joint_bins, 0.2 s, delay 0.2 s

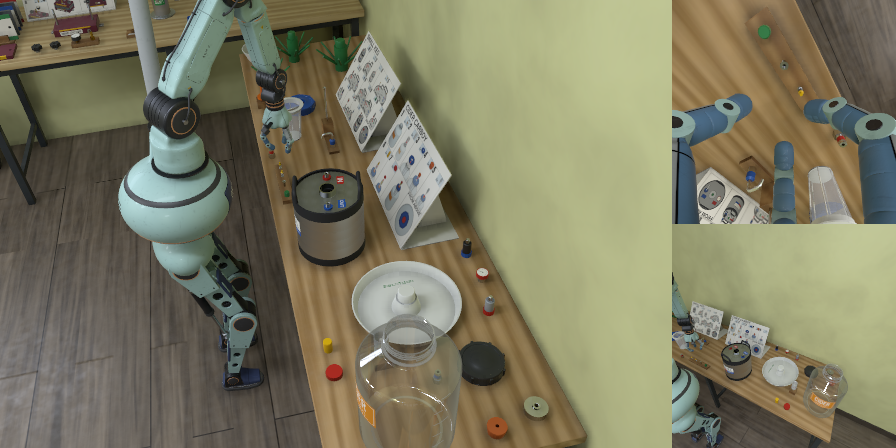R joints -31 32 133 -10 11 -76, 291 186 185, 0 1 -100, -47 88 1, 45, tips 0 -37 147, 23 14 147, -23 14 147. Torso joints 318. Base. Camera 166 -1625 1460, 12 73 -67, 98 -21 -6

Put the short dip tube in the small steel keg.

127 131 129 112 124 143 33 128 129 126 120 124 124 136 124 124 128 128 128 128
